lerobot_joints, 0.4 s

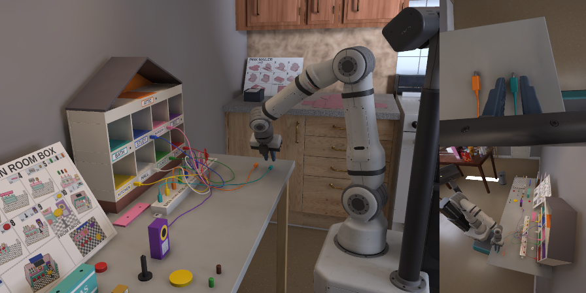R joints 13 4 125 -45 52 104, 432 -209 52, 2 -57 -82, -100 -4 1, 19. Torso joints 318. Base. Camera -14 1152 562, 42 -86 -31, -90 -43 -3
{"j1.pos": 12.6, "j2.pos": 3.7, "j3.pos": 124.5, "j4.pos": -44.7, "j5.pos": 51.9, "j6.pos": 103.8, "grip.pos": 17, "t1.pos": 317.8, "forward.pos": 0.0, "left.pos": 0.0, "turn_left.pos": 0.0}

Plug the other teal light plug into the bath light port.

{"j1.pos": 12.5, "j2.pos": 6.6, "j3.pos": 126.9, "j4.pos": -47.9, "j5.pos": 48.3, "j6.pos": 108.9, "grip.pos": 17, "t1.pos": 317.8, "forward.pos": -0.1, "left.pos": 0.0, "turn_left.pos": 0.0}
